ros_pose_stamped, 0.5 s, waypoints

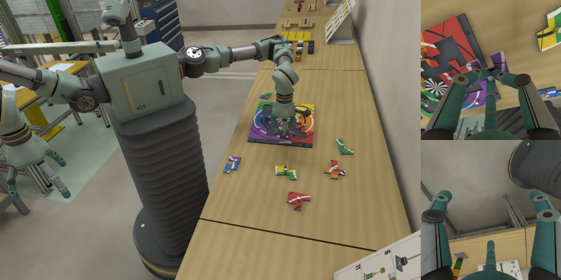R 361 -375 1081, 0 0 -100, 0 100 0, 142, tips 0 -82 147, 71 41 147, -71 41 147. L 347 433 895, 1 0 -100, 82 -57 1, 6, tips 0 11 146, 10 -6 146, -9 -5 146. Base. Camera 1068 -185 1578, -74 31 -60, 46 88 -11
right_pose: {position: {x: 0.3608, y: -0.3753, z: 1.0808}, orientation: {x: 0.000, y: -1.000, z: -0.001, w: 0.001}}
right_gripper: {position: 0.1421}
right_thumb: {thumb_x: 0.0000, thumb_y: -0.0818, thumb_z: 0.1467}
right_index: {index_x: 0.0707, index_y: 0.0408, index_z: 0.1467}
right_middle: {middle_x: -0.0707, middle_y: 0.0408, middle_z: 0.1467}
left_pose: {position: {x: 0.3474, y: 0.4327, z: 0.8950}, orientation: {x: 0.885, y: 0.466, z: 0.005, w: 0.001}}
left_gripper: {position: 0.0065}
left_thumb: {thumb_x: 0.0000, thumb_y: 0.0112, thumb_z: 0.1461}
left_index: {index_x: 0.0101, index_y: -0.0058, index_z: 0.1464}
left_middle: {middle_x: -0.0094, middle_y: -0.0054, middle_z: 0.1462}
base: {forward: 0.0000, left: 0.0000, turn_left: 0.000}

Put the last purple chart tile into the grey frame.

right_pose: {position: {x: 0.3607, y: -0.3753, z: 1.0808}, orientation: {x: 0.000, y: -1.000, z: -0.001, w: 0.000}}
left_pose: {position: {x: 0.2411, y: 0.4493, z: 0.8828}, orientation: {x: 0.889, y: 0.457, z: 0.000, w: 0.001}}
left_gripper: {position: 0.0000}
left_thumb: {thumb_x: 0.0000, thumb_y: 0.0014, thumb_z: 0.1411}
left_index: {index_x: -0.0030, index_y: 0.0017, index_z: 0.1385}
left_middle: {middle_x: 0.0036, middle_y: 0.0020, middle_z: 0.1382}
